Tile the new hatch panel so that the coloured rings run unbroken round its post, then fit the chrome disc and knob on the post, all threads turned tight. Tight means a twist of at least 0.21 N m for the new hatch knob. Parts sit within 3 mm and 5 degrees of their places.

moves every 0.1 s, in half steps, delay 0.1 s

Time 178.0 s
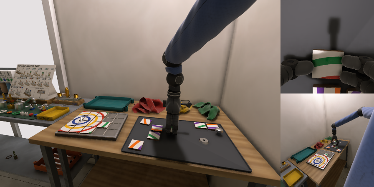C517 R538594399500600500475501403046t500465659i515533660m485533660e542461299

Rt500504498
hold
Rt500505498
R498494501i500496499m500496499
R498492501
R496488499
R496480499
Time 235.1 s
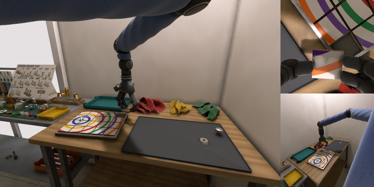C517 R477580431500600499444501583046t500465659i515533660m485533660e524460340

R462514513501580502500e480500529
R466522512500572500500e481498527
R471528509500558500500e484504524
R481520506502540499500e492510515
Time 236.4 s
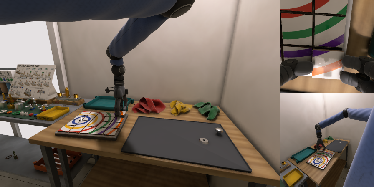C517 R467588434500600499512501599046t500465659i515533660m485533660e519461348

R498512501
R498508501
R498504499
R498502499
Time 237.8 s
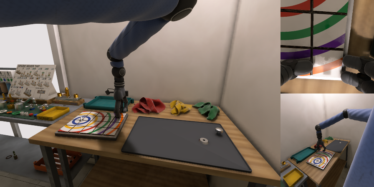C517 R467589434499600500513500599050t500464660i515536662m485536662e520462348

R505452494e501474489
R521450485e510470476
R541456475e521476460
R568468461e535486441
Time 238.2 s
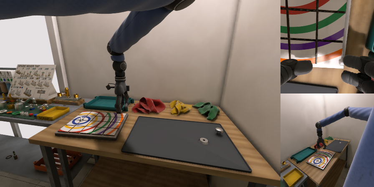C517 R472579431500600500513500599050t500463661i515536662m485536662e522456341

R587480451498498501500e541490429
R604488442e548498417
R611494437500498500500e547502413
R614498436499498498500e544506411
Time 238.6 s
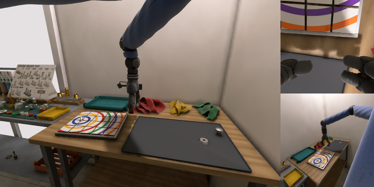C517 R494577419499600500512500599050t500463661i515536662m485536662e532454324

R614498436499498498500e537504416
R614498434499498498500e533502415
R614496434499498498500e531506415
R614496434e526508421
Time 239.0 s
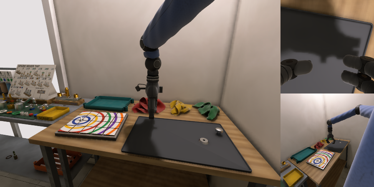C517 R519577405499600500510500599050t500463661i515536662m485536662e539455304

R613498437499498498500e522508427
R616498434e518510430
R614500434499498498500e516512435
R614510434e513516446
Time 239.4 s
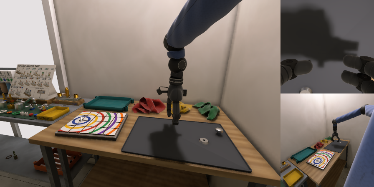C517 R544578391499600500509500600050t500463661i515536662m485536662e544456288

R607524438500498500500e511522455
R593536447
R575542457499498498500
R550536470
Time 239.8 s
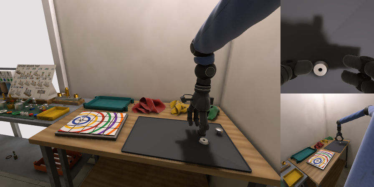C517 R565585379498600500507500600050t500463661i515536662m485536662e546461279

R528524483
R510510493
hold
hold
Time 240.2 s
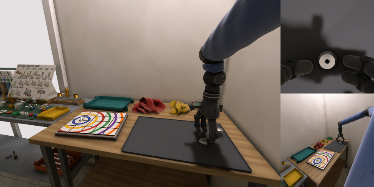C517 R569589377499600500507500600050t500463661i515536662m485536662e546463278

hold
hold
R499510498498500499500t500505498i500495498m500495498
R499522498
R498526501498500501500t500504498e500514521
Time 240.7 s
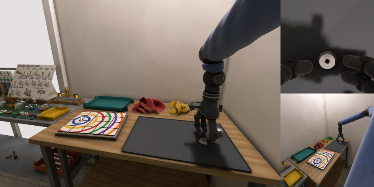C517 R569591377500600499507501600046t500465660i515534661m485534661e546464279

R498520501t500502498i500499499e499506517
R498512501t500501500i500499500m500499500e500506513
R497506497e502514506
R496502499e501510504
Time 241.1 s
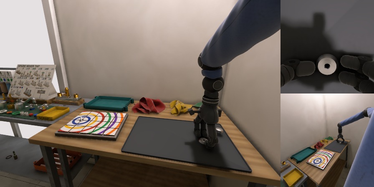C517 R570595377499600498507502600040t500468658i515531660m485531660e546465281

Re500508508
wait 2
R498500499
R498502499
R498504499m500500501
R497506497
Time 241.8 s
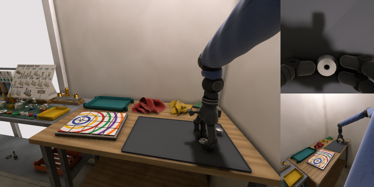C517 R569596377499600499507501600039t500468659i515530659m485530659e546465281

Rt500500499
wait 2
Rt500505500i500496501m500496501
R497506497498500499500
Ri500496501m500496501
Rt500503500i500496501m500496501
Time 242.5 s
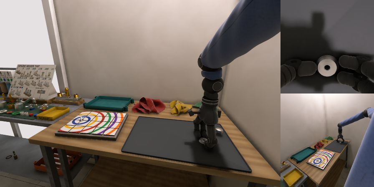C517 R569596378500600499507501600032t500472658i515527659m485527659e546465281

Ri500496501m500496501
R499506496t500502500i500496501m500496501
R499508496t500498500i500501501m500500501
Rt500503499i500498500m500498500
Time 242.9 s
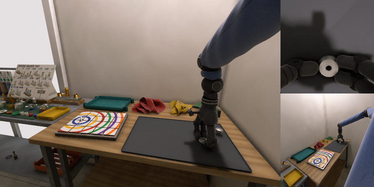C517 R569596378500600499507501600028t500473658i515524659m485524659e546466281

Rt500508496i500494498m500494498
Rt500512495i500491497m500491497
hold
R497506497t500513495i500490497m500490497
hold
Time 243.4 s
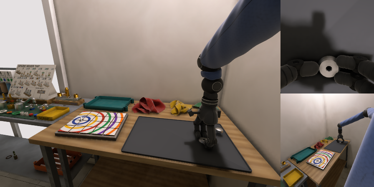C517 R569596377500600498507502600026t500474658i515523658m485523658e546466281

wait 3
Rt500506498i500495499m500495499
R499504496t500500499i500499500m500499500
R499502496t500498500i500501500m500501500
Rt500497500i500503500m500503500
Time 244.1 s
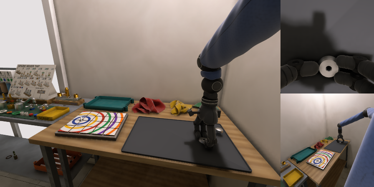C517 R569596377500600498507502600027t500473658i515523658m485523658e546466281

R497500497t500496500i500505500m500505500
hold
Rt500496501i500505501m500505501
hold
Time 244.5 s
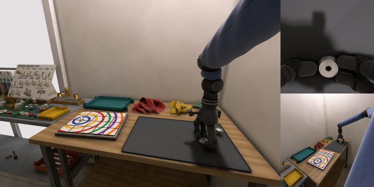C517 R569596377500600498507502600034t500470657i515527658m485526658e546466281

hold
Rt500498501i500503502m500503502
hold
R498502499502500499500
R498504499
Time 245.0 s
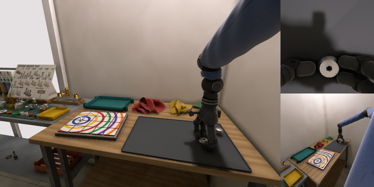C517 R569596377500600498507502600037t500469658i515528658m485528658e546466280

R498506499
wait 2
Rt500500501
hold
Rm500502502
Ri500502502
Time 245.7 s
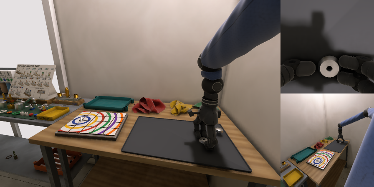C517 R569596377500600499507501600037t500469658i515528658m485528658e546466280

Rt500505501i500497502m500497502
R498508499498500499500
R498508499496500499500t500505501i500497502m500497502
Rt500503500i500496501m500496501
Rt500503500i500496501m500496501
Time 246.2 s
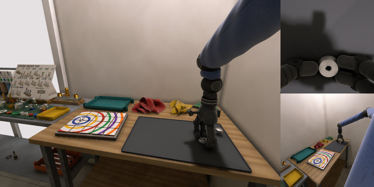C517 R569596378500600498507502600029t500474658i515525659m485525659e546466282

R498506492t500498500m500496501
Rt500500499i500500501m500499500
R498508494t500506497i500496499m500496499
Rt500512495i500493497m500493497
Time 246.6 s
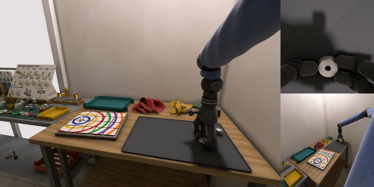C517 R569596378500600498507502600027t500473658i515523659m485523659e546466282

Rt500512494i500492497m500492497
Rt500513494i500491497m500490497
hold
R497508497
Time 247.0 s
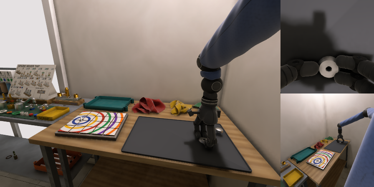C517 R569596377500600498507502600026t500474658i515523658m485523658e546466282

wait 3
R497506497t500507498i500495499m500495499
R497504497t500501500i500499500m500499500
Rt500498500i500501500m500501500
R497502497t500497500i500503500m500503500
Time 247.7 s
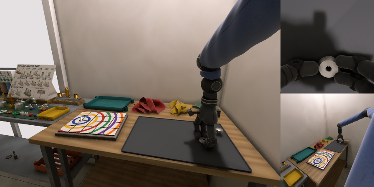C517 R569596378500600497507503600026t500474658i515522658m485523658e546466282

Rt500495500i500505500m500505500
Ri500505501m500505501
Ri500505501m500505501
Rt500497501
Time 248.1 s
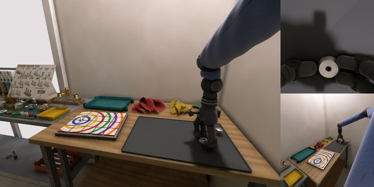C517 R569596377500600497507503600033t500470657i515525657m485526657e546466282

Ri500504502m500504502
hold
Rt500498501i500504502
R498502499m500503502
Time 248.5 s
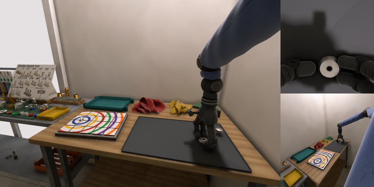C517 R569596377500600498507502600036t500469658i515527658m485527658e546466282

R498504499498500501500
R499506498
R498506499498500501500
Ri500503502
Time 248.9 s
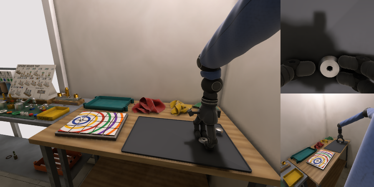C517 R569596377500600497507503600036t500468658i515527658m485527658e546466282

Rt500500501m500504503
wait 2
Rt500506501i500498503m500498503
R498508499496500501500i500498502m500498502
Ri500497502m500497502
Rt500503500i500497501m500497501
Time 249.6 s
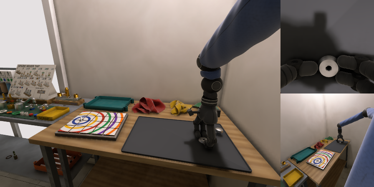C517 R569596378499600497507503600028t500474658i515525658m485525658e546466283

R498508494t500503500i500497502m500497502
R498508492t500498500i500497502
Rt500499500i500501501m500501501
R498508492t500504498i500498500m500498500
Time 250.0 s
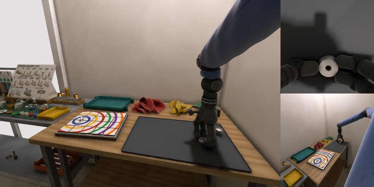C517 R569596378499600497507503600027t500473659i515523659m485523659e546466283

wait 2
Ri500497500m500497500
Rt500504498
Rt500505498m500496500
R498508494i500496500
hold
Rt500506497i500496499m500495499
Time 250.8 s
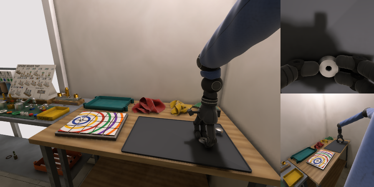C517 R569596378499600497507504600025t500475658i515522658m485524658e546466283

hold
Rt500507497i500495499m500494499
hold
Rt500508496i500494499m500493499
hold
Rt500509496
Rt500510495i500493498m500492498
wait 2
Rt500511495i500492498m500491498
hold
Rt500512494i500491497m500490497
hold
Rt500513494m500489497
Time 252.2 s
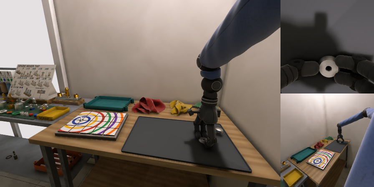C517 R570596378499600496507504600022t500477658i515521658m485522658e546466283

Rt500510496i500494499m500493499
R496502495t500507497i500495500m500495500
R496492495t500505498i500497500m500496500
R494464495t500502499i500499500m500498500
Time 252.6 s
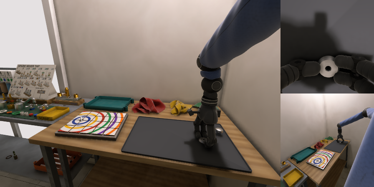C517 R569596377499600496507504600022t500477658i515521659m485522659e546466283

R490434501t500501500i500499500
R471422507
R451434511t500502499e494470506
R426452518e493476512
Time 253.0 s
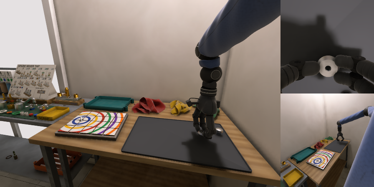C517 R564582378499600496507504600023t500476659i515521659m485522659e545459280

R407472524e495486518
R391486527500500500500e495496526
R381494530e495496531
R378498531
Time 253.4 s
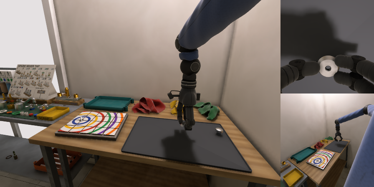C517 R542579384500600496507504600023t500476659i515521659m485522659e544456285

R378496531
R376498531501500502500e492502548
R378498531e488496552
R380496530e486496557
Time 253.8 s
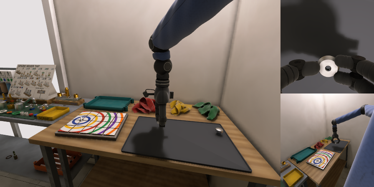C517 R516579391500600496507503600023t500476659i515521659m485522659e542455296

R378496531e485502561
R376496531502500501500e480502567
R376498531e476500572
R378498531e473500575
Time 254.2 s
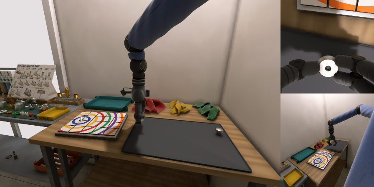C517 R490579398500600497507503600023t500476659i515521659m485522659e537454311

R378498531
R380498530
R376496531e462506582
R380498530502500499500e455500585
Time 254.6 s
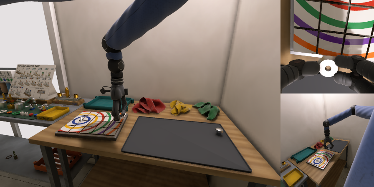C517 R464579405500600497507503600023t500476659i515521659m485522659e529454330

R380496530e452504583
R375498529e446504585
R377500529e442506584
R381506530e438512584
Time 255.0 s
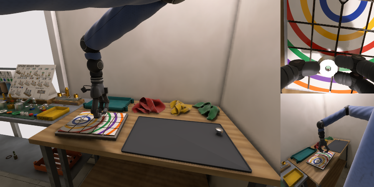C517 R438579411501600498507502600023t500476659i515521659m485522659e516454350

R385512528502500501500e434520580
R399516524e443520567
R418518519e452522554
R443518513
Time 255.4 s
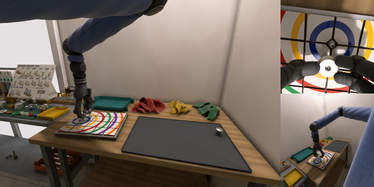C517 R417582417501600499508501600023t500476659i515521659m485522659e502457366

R465512509
R484504503
R494500500
hold
